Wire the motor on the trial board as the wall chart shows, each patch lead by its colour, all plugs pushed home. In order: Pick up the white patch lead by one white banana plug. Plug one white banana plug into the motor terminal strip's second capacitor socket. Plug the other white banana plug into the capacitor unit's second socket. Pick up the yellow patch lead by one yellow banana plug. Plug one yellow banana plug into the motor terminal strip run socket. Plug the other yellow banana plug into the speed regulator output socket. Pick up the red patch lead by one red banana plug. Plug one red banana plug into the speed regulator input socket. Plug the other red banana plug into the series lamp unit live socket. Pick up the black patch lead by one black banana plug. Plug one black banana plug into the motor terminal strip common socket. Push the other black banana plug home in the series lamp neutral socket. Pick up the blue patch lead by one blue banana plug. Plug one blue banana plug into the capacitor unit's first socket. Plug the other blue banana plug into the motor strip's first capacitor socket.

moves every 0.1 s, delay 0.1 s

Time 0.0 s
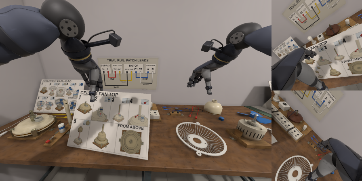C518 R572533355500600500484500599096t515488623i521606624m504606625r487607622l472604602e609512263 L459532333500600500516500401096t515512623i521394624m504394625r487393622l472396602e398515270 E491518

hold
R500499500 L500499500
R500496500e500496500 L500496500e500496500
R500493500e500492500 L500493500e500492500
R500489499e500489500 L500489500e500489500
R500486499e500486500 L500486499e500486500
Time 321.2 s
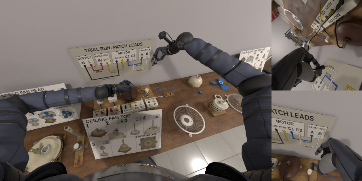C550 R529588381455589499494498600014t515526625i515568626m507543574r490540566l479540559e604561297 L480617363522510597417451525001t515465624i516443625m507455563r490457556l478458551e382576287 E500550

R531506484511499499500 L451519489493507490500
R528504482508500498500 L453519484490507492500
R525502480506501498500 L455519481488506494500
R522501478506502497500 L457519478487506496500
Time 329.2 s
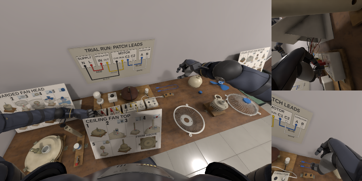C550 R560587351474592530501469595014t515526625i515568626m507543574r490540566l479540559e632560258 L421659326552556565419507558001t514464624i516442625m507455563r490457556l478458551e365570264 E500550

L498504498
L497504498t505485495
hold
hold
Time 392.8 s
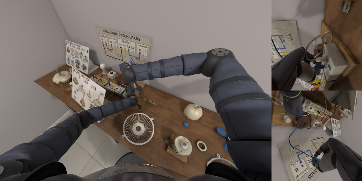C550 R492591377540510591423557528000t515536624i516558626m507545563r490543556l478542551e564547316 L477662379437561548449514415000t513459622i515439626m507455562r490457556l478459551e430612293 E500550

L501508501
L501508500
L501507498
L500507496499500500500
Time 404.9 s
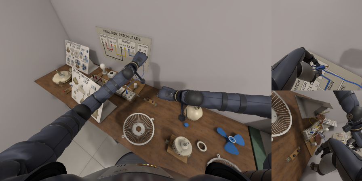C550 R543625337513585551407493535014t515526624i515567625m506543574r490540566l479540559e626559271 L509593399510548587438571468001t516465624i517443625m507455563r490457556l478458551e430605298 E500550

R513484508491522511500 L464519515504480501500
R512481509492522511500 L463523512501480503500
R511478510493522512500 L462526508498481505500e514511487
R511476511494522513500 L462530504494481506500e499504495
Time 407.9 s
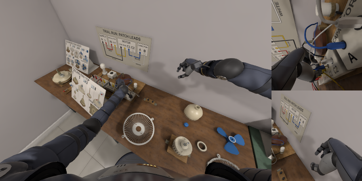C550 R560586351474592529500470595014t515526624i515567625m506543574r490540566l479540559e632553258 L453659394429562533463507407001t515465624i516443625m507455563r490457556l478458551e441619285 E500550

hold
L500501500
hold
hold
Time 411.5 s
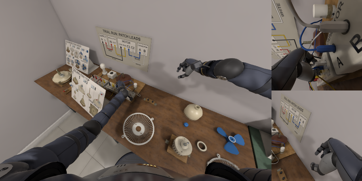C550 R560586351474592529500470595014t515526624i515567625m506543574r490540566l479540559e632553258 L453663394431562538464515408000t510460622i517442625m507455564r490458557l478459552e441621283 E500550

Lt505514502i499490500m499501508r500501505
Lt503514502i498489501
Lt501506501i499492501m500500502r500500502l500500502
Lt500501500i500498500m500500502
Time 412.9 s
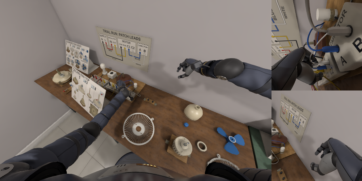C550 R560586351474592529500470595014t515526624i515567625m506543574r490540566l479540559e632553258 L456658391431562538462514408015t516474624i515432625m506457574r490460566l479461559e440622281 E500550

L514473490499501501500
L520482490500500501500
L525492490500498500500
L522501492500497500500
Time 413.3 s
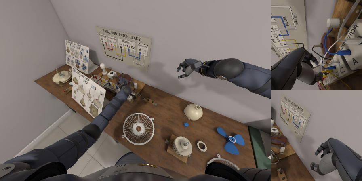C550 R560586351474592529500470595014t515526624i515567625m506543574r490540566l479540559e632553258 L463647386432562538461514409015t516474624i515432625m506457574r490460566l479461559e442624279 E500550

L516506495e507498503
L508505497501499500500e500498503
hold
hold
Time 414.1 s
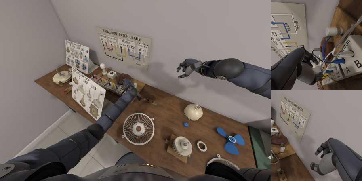C550 R560586351474592529500470595014t515526624i515567625m506543574r490540566l479540559e632553258 L470647383432563538464516408015t516474624i515432625m506457574r490460566l479461559e445623279 E500550

L498469492509505487500e464501498
L495467489510508484500e454498497
L493467487510510481500e453499491
L490466485508511480500e456500485
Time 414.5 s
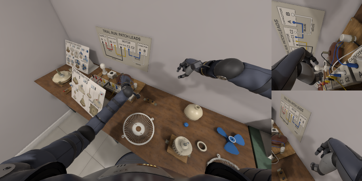C550 R560586351474592529500470595014t515526624i515567625m506543574r490540566l479540559e632553258 L470634380448569550461533414015t516474624i515432625m506457574r490460566l479461559e431624278 E500550

L486464483506511479500e458498483
L482462482502511479500
L477461480498511479500
L473462480495509480500
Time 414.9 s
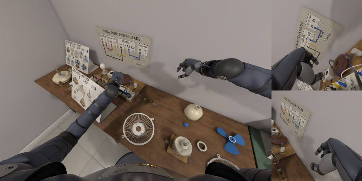C550 R560586351474592529500470595014t515526624i515567625m506543574r490540566l479540559e632553258 L465619373480575562462553424015t516474624i515432625m506457574r490460566l479461559e412623271 E500550

L471464480492505481500
L469466479488502483500
L468467479486499485500
L467469480485495486500
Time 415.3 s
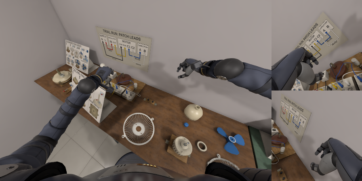C550 R560586351474592529500470595014t515526624i515567625m506543574r490540566l479540559e632553258 L454603364508584554470554421015t516474624i515432625m506457574r490460566l479461559e395614267 E500550

L467473481485493487500
L470477484486491489500
L474481487488491491500
L480487491491492493500
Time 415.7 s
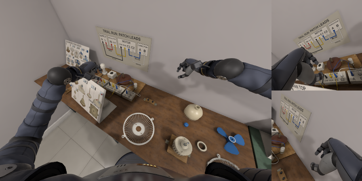C550 R560586351474592529500470595014t515526624i515567625m506543574r490540566l479540559e632553258 L441591355521591537488540409015t516474624i515432625m506457574r490460566l479461559e385606267 E500550

L487492494493494494500
L493496497
hold
hold
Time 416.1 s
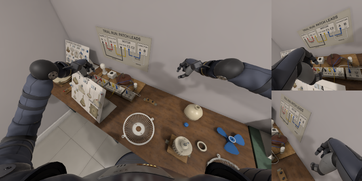C550 R560586351474592529500470595014t515526624i515567625m506543574r490540566l479540559e632553258 L435587351526592530499531405015t516474624i515432625m506457574r490460566l479461559e383603267 E500550

hold
hold
hold
hold
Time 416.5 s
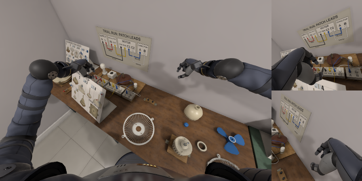C550 R560586351474592529500470595014t515526624i515567625m506543574r490540566l479540559e632553258 L435587352526592529499531405015t516474624i515432625m506457574r490460566l479461559e383603267 E500550

hold
hold
hold
hold
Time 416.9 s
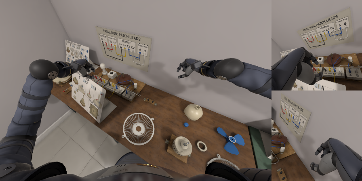C550 R560586351474592529500470595014t515526624i515567625m506543574r490540566l479540559e632553258 L435587352526592529499531405015t516474624i515432625m506457574r490460566l479461559e383603267 E500550

done
